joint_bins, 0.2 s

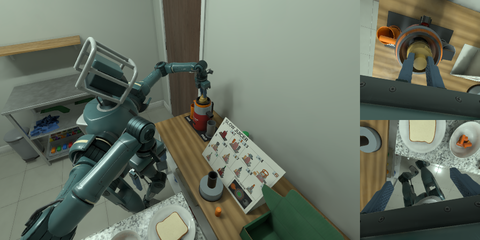R joints 139 64 -99 121 -53 108 -91, 299 -258 405, 0 -1 -100, -45 -89 0, 110. L joints 110 78 -95 101 -91 100 -119, 427 451 288, 11 9 -99, 63 -78 0, 23. Torso joints 418. Base. Camera 476 -579 939, -16 75 -65, 98 18 -4

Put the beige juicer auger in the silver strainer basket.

128 128 128 128 128 128 128 255 124 130 127 131 125 123 131 23 128 128 128 128
